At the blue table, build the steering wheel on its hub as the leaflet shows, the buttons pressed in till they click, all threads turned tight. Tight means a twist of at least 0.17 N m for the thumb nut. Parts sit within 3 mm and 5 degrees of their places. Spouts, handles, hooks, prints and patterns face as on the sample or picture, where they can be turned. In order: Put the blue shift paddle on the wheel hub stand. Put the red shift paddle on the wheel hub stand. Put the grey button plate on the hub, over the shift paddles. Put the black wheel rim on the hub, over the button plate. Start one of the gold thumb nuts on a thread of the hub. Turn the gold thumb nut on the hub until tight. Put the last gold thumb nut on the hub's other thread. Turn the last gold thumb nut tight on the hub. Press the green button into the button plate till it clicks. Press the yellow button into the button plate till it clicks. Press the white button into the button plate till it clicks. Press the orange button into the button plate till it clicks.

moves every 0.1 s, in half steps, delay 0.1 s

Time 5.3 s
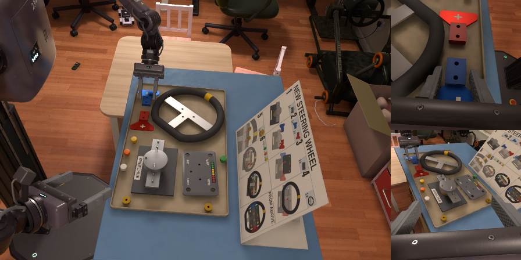C549 R454668350554541574584475452110e398567320 L471728481497567426400500504042e416635557

L497500500502500499460
L498498501500500500460
hold
hold
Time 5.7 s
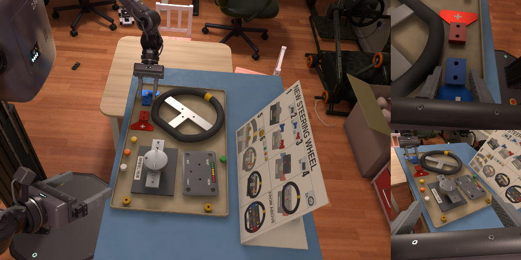C549 R454668350554541574584475452110e398567320 L470728481497568427400500504035e416635558

L497500500500500500468
hold
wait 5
L498488504
L499476506
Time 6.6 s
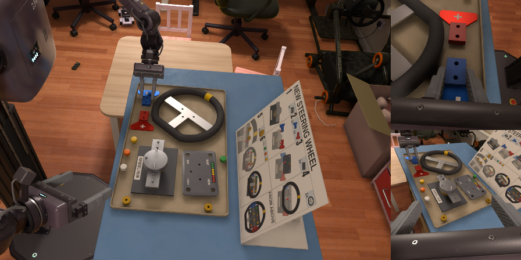C549 R454668350554541574584475452110e398567320 L470728481497568427400500504031e416635558

L504464492
L509456474
L515456445e521496495
L521462419
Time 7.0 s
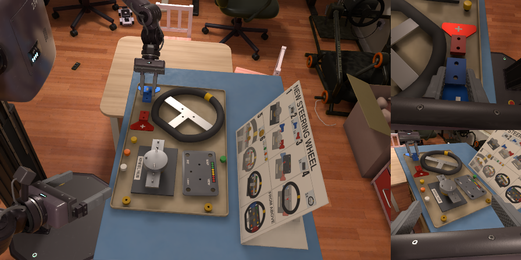C549 R454668350554541574584475452110e398567320 L471721479497568427400500504031e415633558

L523468405
L522472400
L522476400
L522478400
